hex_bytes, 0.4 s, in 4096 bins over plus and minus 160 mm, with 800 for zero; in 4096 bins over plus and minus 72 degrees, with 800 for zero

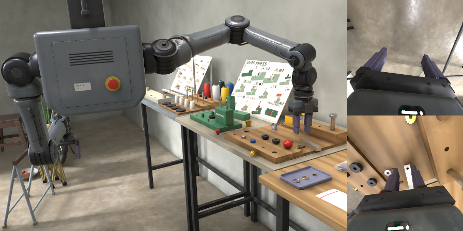R 464 410 1161, -1 100 0, 99 1 11, 34. L -582 595 1513, 0 100 0, -98 0 -19, 94. Base. Camera 1268, -2 26 96, 100 7 0

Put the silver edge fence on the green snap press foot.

75084E83B7FA8077F1A3D800800800800800800000800800800
